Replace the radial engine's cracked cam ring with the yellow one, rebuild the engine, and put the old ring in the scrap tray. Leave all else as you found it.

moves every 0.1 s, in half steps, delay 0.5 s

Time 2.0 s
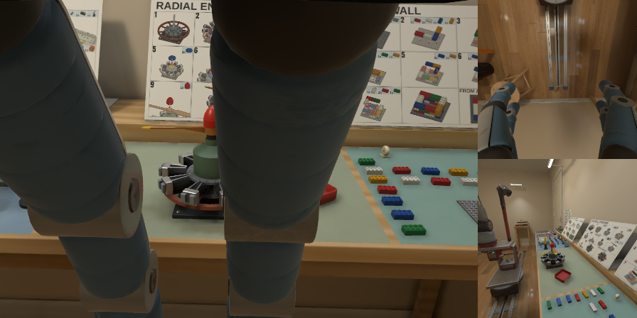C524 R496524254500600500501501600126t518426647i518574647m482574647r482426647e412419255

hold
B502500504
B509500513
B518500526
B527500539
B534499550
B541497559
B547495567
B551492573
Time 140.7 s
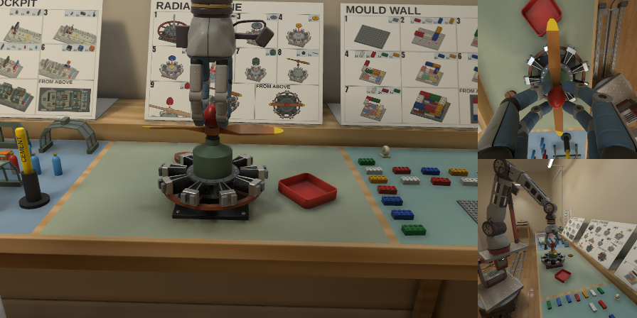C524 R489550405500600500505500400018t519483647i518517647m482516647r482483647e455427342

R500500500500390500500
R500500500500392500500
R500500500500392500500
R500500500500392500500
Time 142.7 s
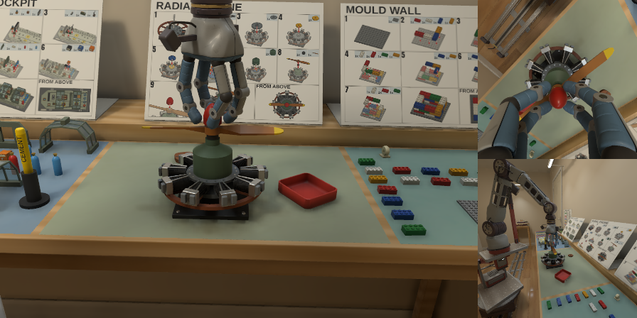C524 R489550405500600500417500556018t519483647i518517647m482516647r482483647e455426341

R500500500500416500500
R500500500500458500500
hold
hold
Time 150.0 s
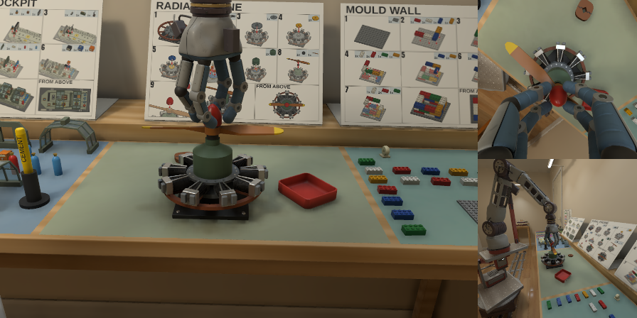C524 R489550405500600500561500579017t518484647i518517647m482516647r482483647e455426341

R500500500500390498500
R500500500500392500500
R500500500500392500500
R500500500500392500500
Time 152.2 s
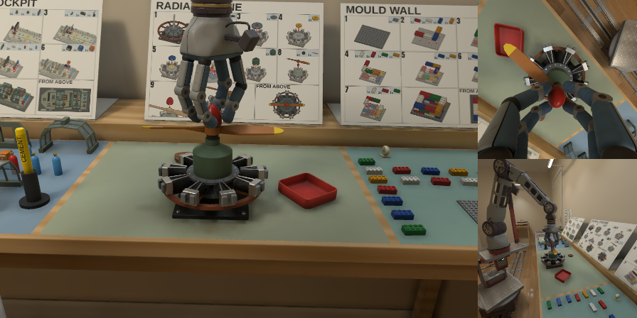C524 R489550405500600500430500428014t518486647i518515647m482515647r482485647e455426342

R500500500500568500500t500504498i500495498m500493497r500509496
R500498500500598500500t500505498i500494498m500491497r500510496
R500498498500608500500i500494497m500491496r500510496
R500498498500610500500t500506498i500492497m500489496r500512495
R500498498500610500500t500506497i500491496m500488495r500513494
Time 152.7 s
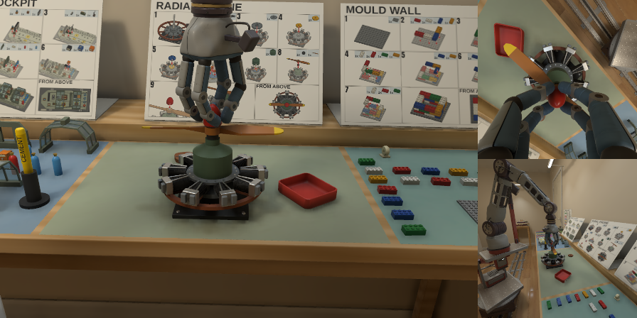C524 R489550405500600500429500430004t518489646i518509645m482511646r482487646e455427342

R502498498500610502500t500506497m500487494r500514493
R502498498500610502500r500514494
R500498498500610500500i500492496
R500498498500608500500
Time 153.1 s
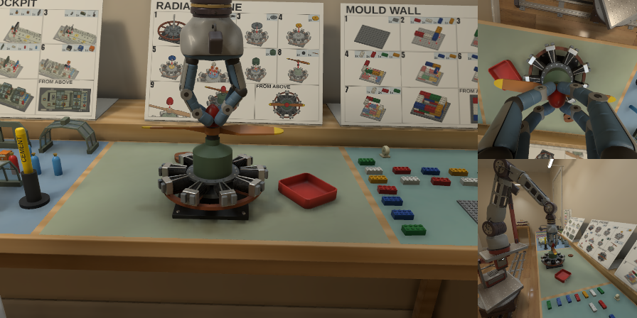C524 R489550405500600500400500493000t518491645i518507644m482510645r482489646e455427342

R500498498500608500500
R502498498500610500500
R502498498500610500500
R502498498500610502500r500512494
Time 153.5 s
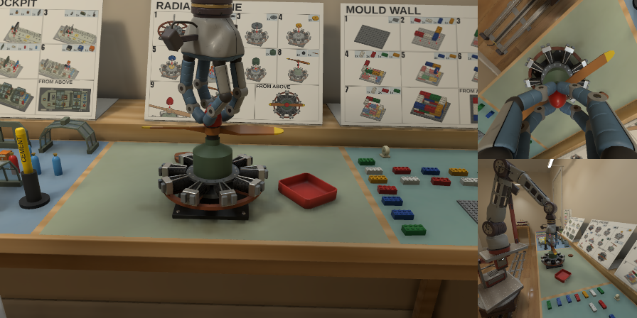C524 R489550405500600500427500568000t519492644i518506644m482510645r482490645e455427342

R500498498500610502500
R500498498500610500500
R502498498498610500500
R502498496500610500500
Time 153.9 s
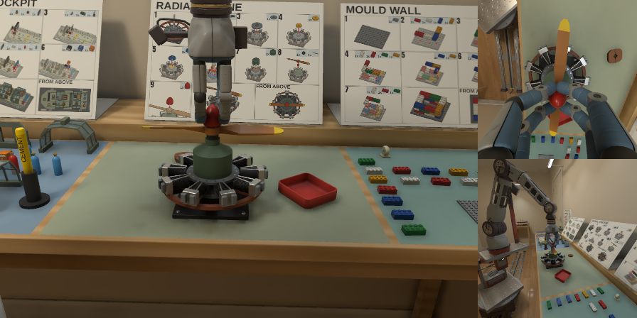C524 R489550405500600500500500600000t519492644i518506644m482510645r482491645e455427342

R502498496500610500500
R500498496500610502500
R500498496500610502500
R500498496500610500500
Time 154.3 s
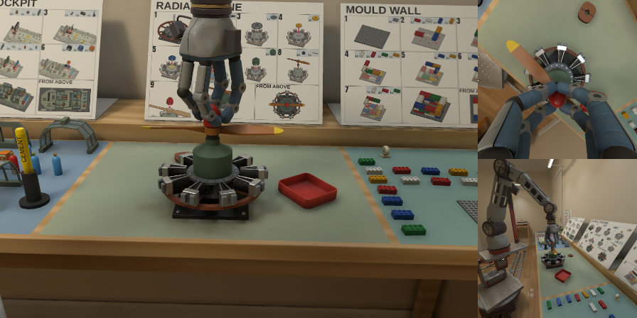C524 R489550405500600500573500569000t519492644i518506644m482510645r482491645e455427342

R500498496498608500500t500507498i500490496m500487495r500513494
R500498496498608502500
R500498496500610502500
R500498498500610500500i500489495m500488494r500514494
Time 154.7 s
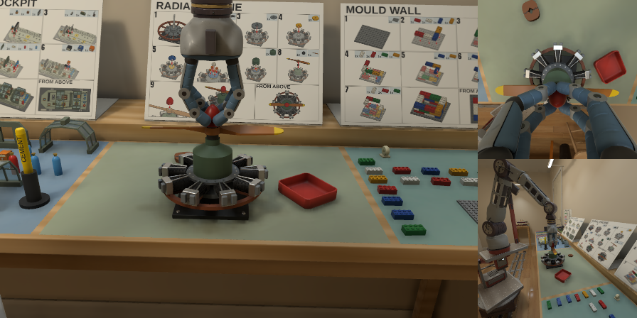C524 R489550405500600501600500493000t519492644i518506644m482509645r482491645e455427342

R500498498498610500500
R500500498498610500500t499507497i500491496m500489495r500513495
R500500498500586500500m500490496r500512495
R500498500500542500500t499506498i500492497r500511496
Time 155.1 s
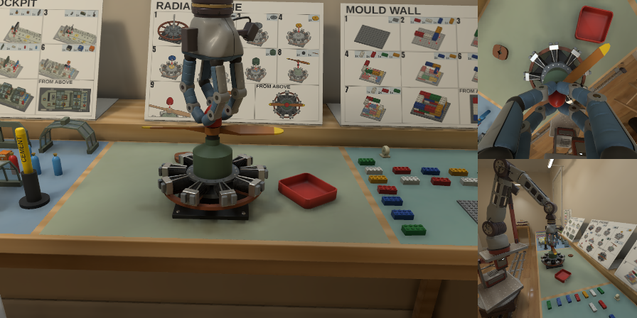C524 R489550405500600500564500423000t519492645i518506644m482507645r482492645e455427342

Ri500493497m500492497
R500500498t499505498i500493497r500510496
R500500498t499504499i500496499m500495498r500507498
Rt499502499i500497499m500496498r500506498
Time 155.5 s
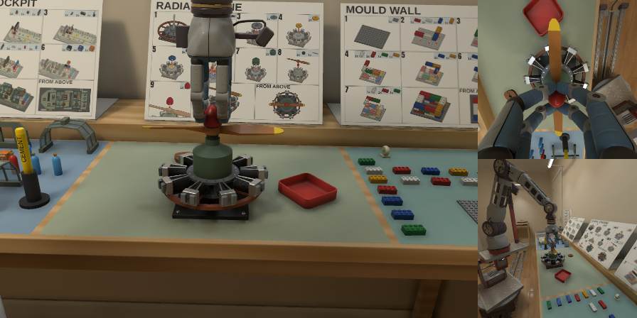C524 R489550405500600500489500401000t519492645i518505644m482506645r482492645e455427342

Rt499498500i500502500m500501500r500500499
R500500498500496500500t499493500i500508501m500507501r500494500
R500500498500494500500t499492501i500510502m500509501r500492501
R500500500500472500500t499492501i500511502m500510501r500493501
R502502502500432500500t500495501i500506501m500506501r500494501
R500502500500402500500i500502500m500502500
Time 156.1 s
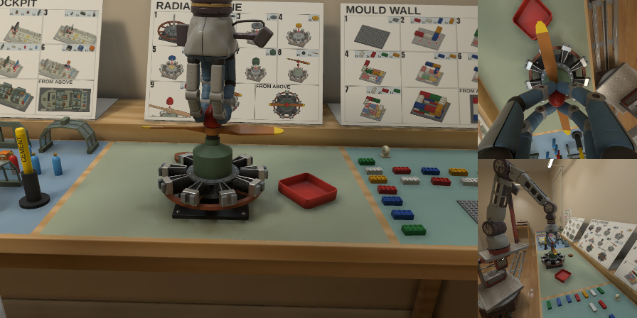C524 R489550405500600500479500402000t519492646i518506645m482507645r482491646e455426341

R500500500500392498500t500501500r500499500
R500498500500390498500r500501500
R500500500500390500500
R500500500500392500500
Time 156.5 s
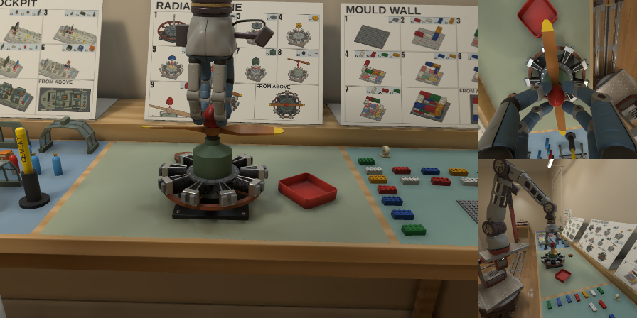C524 R489550405500600500495500400017t518483647i518516647m482516646r482484646e455426341

R500500500500392500500
R500500500500390500500
R500500500500390500500
R500500500500392500500
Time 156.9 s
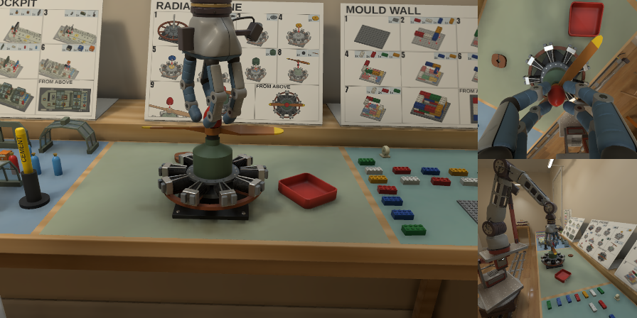C524 R489550405500600500569499427018t518483647i518517647m482517646r482482647e455426342

R500500500500392500500
R500500500500392500500
R500500500500392500500
R500500500500390500500
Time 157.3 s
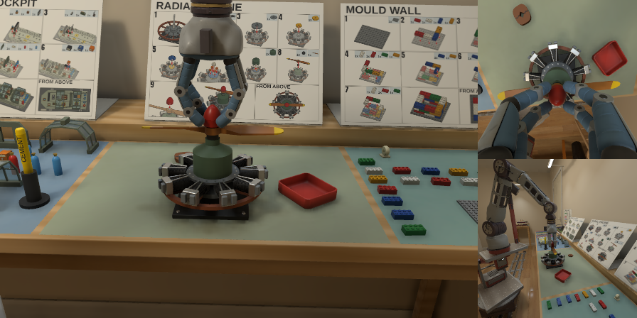C524 R489550405500600500600500500018t518483647i518517647m482517646r482483647e455426342

R500500500500390500500
R500500500500392500500
R500500500500392500500
R500500500500390500500
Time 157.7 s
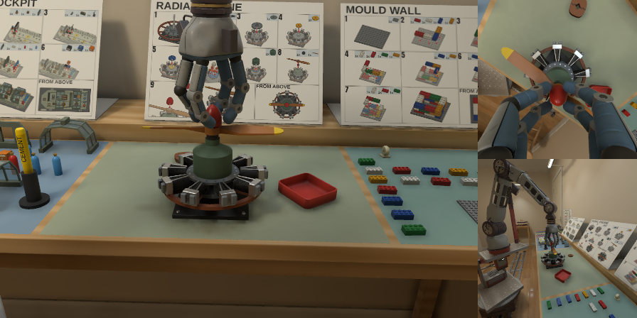C524 R489550405500600500569500572018t518483647i518517647m482517646r482483647e455426342

R500500500500390500500
R500500500500392500500
R500500500500392500500
R500500500500390498500
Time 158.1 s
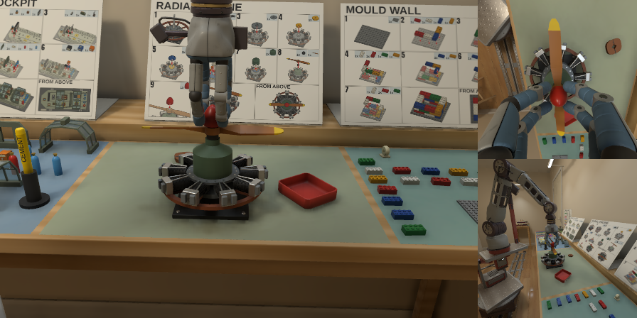C524 R489550405500600500495500600018t518483647i518517647m482517646r482483647e455426342

R500500500502390498500
R500500500500392500500
R500500500500392500500
R500500502500390500500
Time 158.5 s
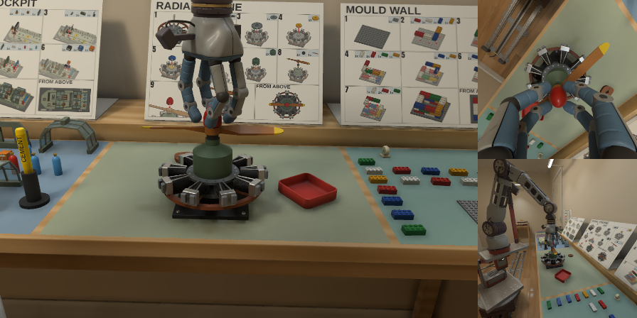C524 R489550405500600500424500565018t518483647i518517647m482517646r482483647e455427342

R500498500500390500500
R500500500500416500500
R500500500500460500500
hold
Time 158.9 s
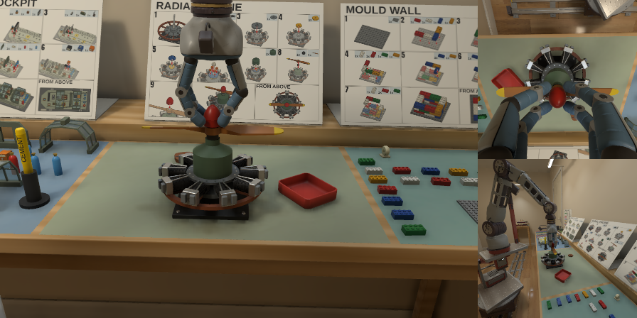C524 R489550405500600500401500489017t518483647i518517647m482517646r482483647e455426341

hold
hold
hold
hold
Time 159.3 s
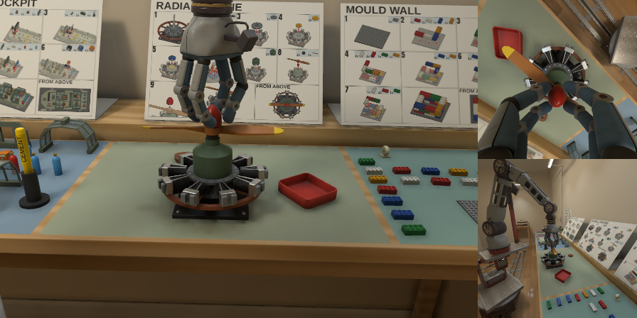C524 R489550405500600500429500429017t518483647i518517647m482517646r482483647e455427342

R500502500
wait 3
Rt500504500i500497500m500497500r500503500
Rt500505500i500495500m500496500r500505500
Rt500505500m500496500r500505500
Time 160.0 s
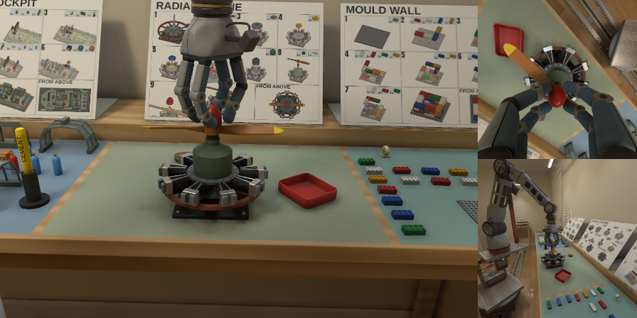C524 R489550405500600500430500428017t518483647i518517647m482517646r482483647e455427342

Rt500503500i500495500m500496500r500505500
Rt500502499i500497499m500498499r500504498
Rt500505497i500493497m500493497r500508496
R500500498500524500500t500504498i500495498m500494498r500507497
R500500498500566500500t500504498i500495498m500494498r500507497
R500498500500598500500t500505498i500495497m500493497r500508496
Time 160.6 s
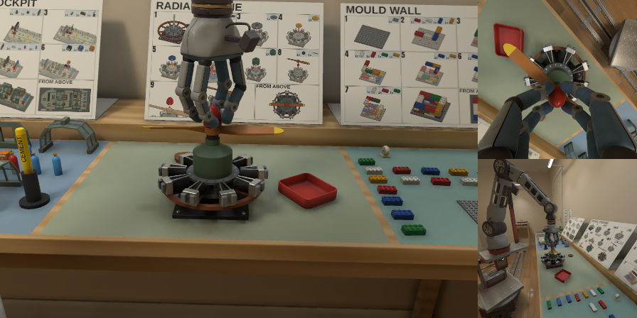C524 R489550405500600500430500428009t518488647i518513647m482513646r482486647e455427342

R500498500500608500500t500506498i500494497m500492496r500510496
R500498500500610500500t500506497i500492496m500490495r500511495
R500498498500610500500t500506497i500491496m500489495r500513495
R500498498500610500500t500506497i500490495m500487494r500514494
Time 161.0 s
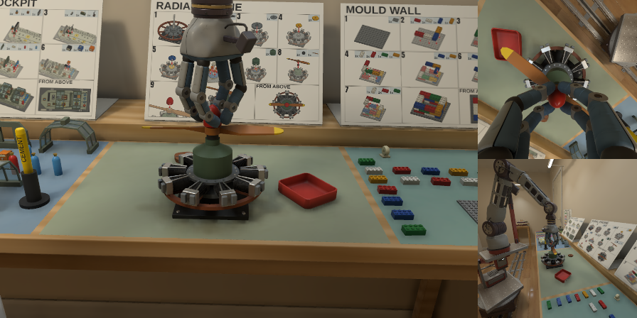C524 R489550405500600500421500438002t518490646i518509645m482511646r482488646e455427342

R500498498500610500500
R500498498500610502500t499506497i500489495m500486494r500514493
R500498498500610502500r500514494
R500498498500610500500
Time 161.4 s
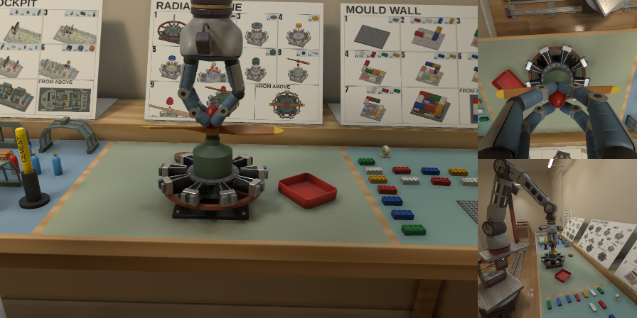C524 R489550405500600500401500514000t519493644i518507644m482510645r482489645e455427342

R500498498500610500500
R500498498500610502500
R500498498500610502500
R500498498498608500500
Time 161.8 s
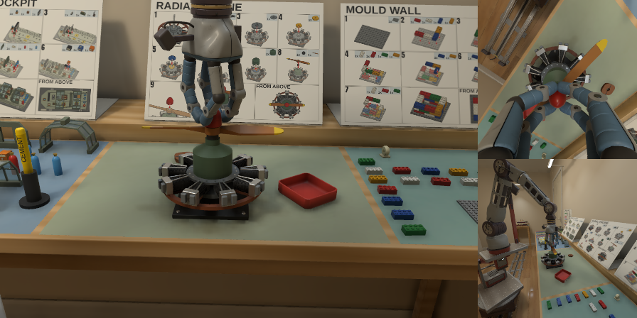C524 R489550405500600500442500582000t519494644i518507644m482510645r482491645e455427342

R500498498498608500500
R502498498500610500500
R502498498500610500500
R500498498500610502500
